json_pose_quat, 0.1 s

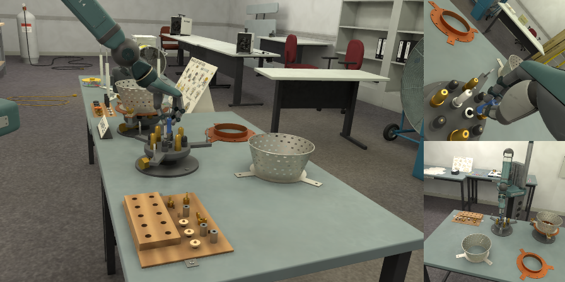R 411 484 146, 4 5 -100, 60 80 6, 5, tips 15 36 124, 23 53 125, 6 57 125. Base. Camera 1054 -402 459, -46 83 -32, 86 50 5
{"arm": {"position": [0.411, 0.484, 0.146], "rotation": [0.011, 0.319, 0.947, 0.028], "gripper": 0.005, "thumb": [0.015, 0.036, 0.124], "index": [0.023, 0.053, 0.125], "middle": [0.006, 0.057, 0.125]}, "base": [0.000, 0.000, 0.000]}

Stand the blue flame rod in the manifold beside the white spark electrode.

{"arm": {"position": [0.408, 0.487, 0.143], "rotation": [0.010, 0.318, 0.948, 0.030], "gripper": 0.000, "thumb": [0.014, 0.043, 0.122], "index": [0.023, 0.051, 0.125], "middle": [0.006, 0.051, 0.123]}}
